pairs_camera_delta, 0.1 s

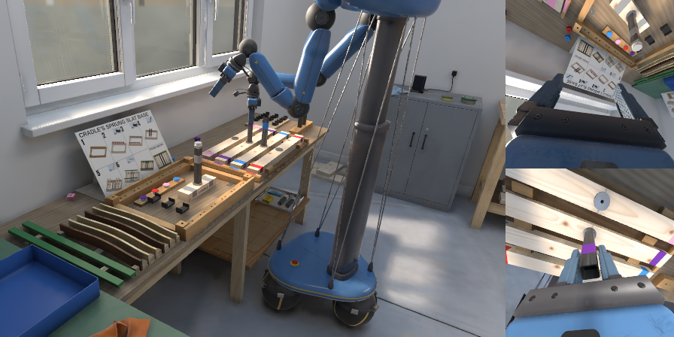R -10 -262 2077, -7 91 42, -5 -42 91, 34. L -159 -331 1641, -63 69 34, -5 41 -91, 94. Base. Camera 790, 7 -91 -41

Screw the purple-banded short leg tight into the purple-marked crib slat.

R: position x=+1 y=+0 z=+0 rotation rx=+0.0 ry=-0.4 rz=-0.2 grip=+10 | L: position x=+0 y=+0 z=+0 | base forward=+0 left=+0 turn_left=+0.0
